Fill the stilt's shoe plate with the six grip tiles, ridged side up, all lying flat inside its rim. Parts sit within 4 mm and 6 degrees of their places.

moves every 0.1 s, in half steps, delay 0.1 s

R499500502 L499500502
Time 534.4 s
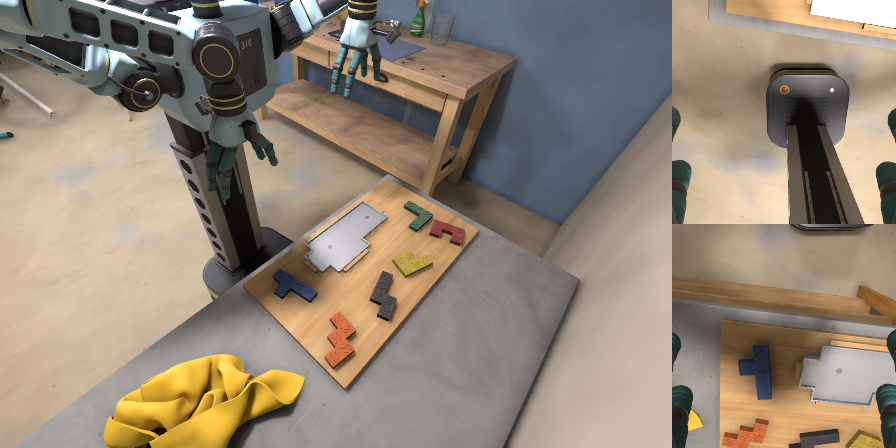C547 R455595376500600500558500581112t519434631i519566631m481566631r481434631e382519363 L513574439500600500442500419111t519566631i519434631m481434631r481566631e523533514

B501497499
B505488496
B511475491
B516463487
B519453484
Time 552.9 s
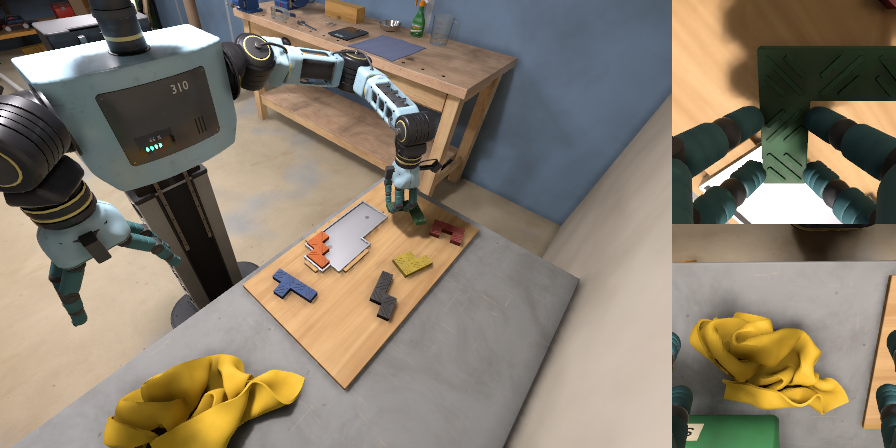C547 R425595312500600500569500573112t519434631i519566631m481566631r481434631e351520310 L541638400501600500533500406022t519519630i519481630m481481631r481519630e512581471

L436498460499390502500
L436500460500390500500
L434500461500390500500
L433500460500392500500
L436498460500392500500
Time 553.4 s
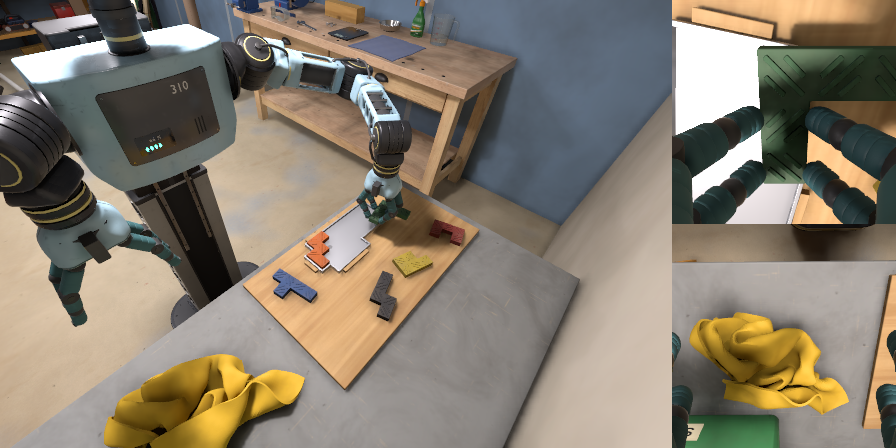C547 R425595312500600500569500573112t519434631i519566631m481566631r481434631e351520310 L528638392501600500589500454022t519519630i519481630m481481631r481519630e512584468

L436498460500390500500
L436498460500390500500
L434498461499392502500
L438498464497398501500e501522462
L446500466498406499500
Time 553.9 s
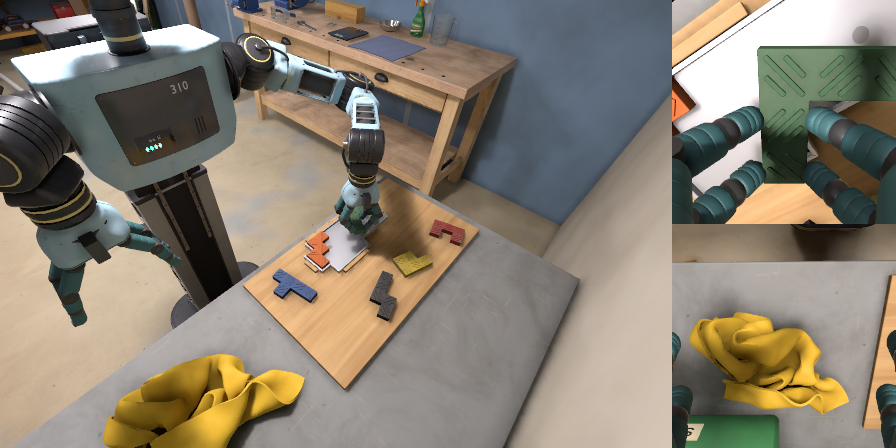C547 R425595312500600500569500573112t519434631i519566631m481566631r481434631e351520310 L513638383500600500591500541022t519519630i519481630m481481631r481519630e513591459

L457506474500426500500
L469514482500448500500
L482522491499470502500
L492526497
L496520502
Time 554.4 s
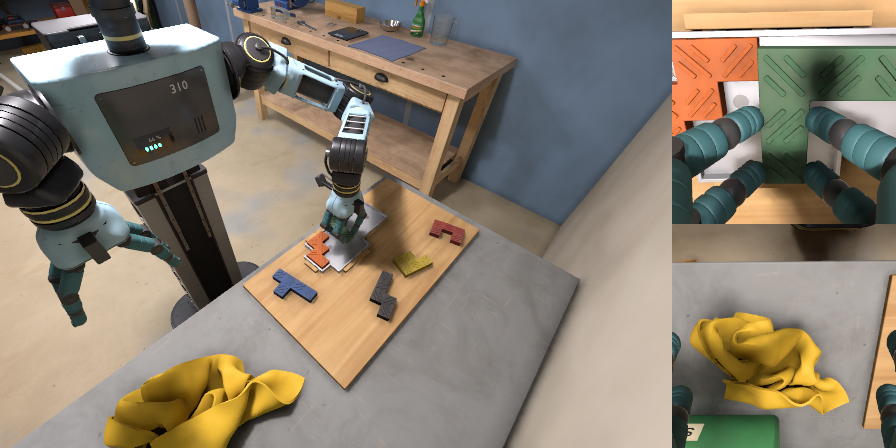C547 R424595312500600500569500573112t519434631i519566631m481566631r481434631e351519310 L507642378500600500569500572022t519519630i519481630m481481631r481519630e512595454

hold
hold
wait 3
L502498501
hold
hold
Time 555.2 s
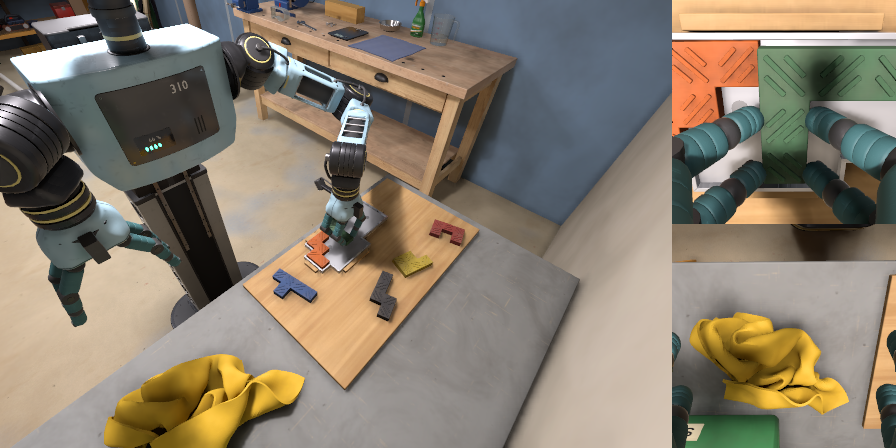C547 R425595312500600500569500573112t519434631i519566631m481566631r481434631e351519310 L507643379500600500569500572022t519519630i519481630m481481631r481519630e512595455

hold
L498500503
L496504502
L496510502
L496514502
L499516502
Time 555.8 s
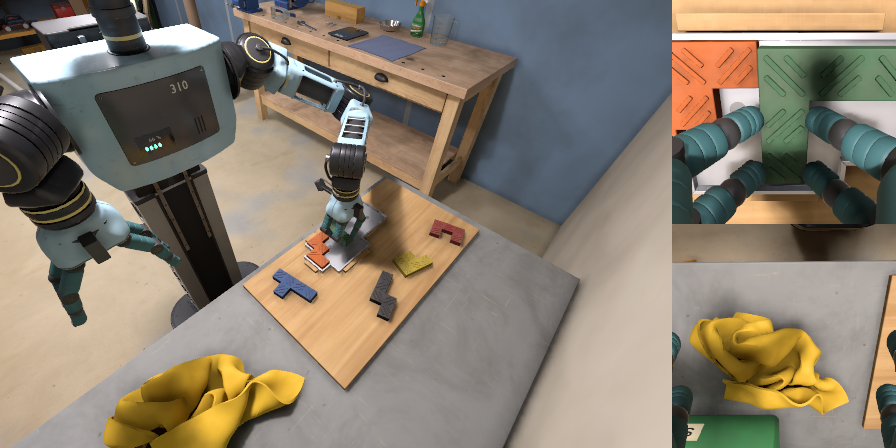C547 R424595312500600500569500573112t519434631i519566631m481566631r481434631e351519310 L507644379500600500569500572022t519519630i519481630m481481631r481519630e512596455

L499518502
L498516503
L495512504
L496506502
hold
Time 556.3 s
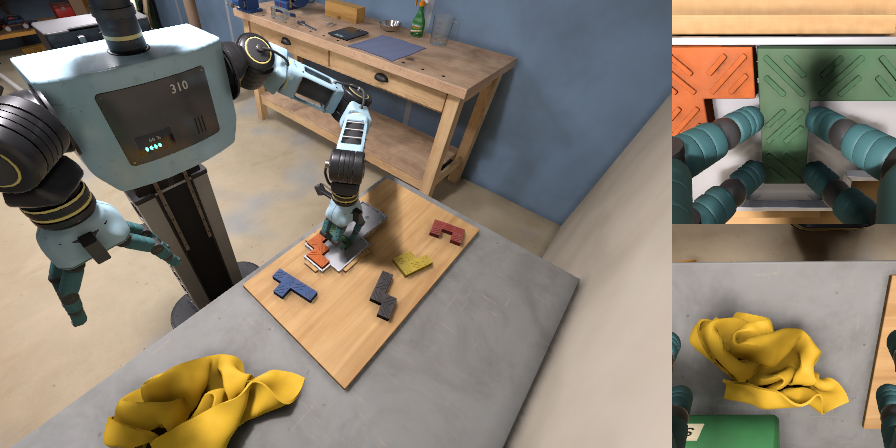C547 R425595312500600500569500573112t519434631i519566631m481566631r481434631e351519310 L506648379500600500569500572022t519519630i519481630m481481631r481519630e511597455

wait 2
L499500502t500496499i500507498m500507498r500492498
L499502502t500501500i500501500m500501500r500501500
Lt500502500i500498500m500498500r500502500
L499498502t500502500i500497500m500497500r500503500
L499482502
L501462503500502500500i500499500m500499500r500500499
L517446504500510500500t500512500i500488500m500487500r500512500
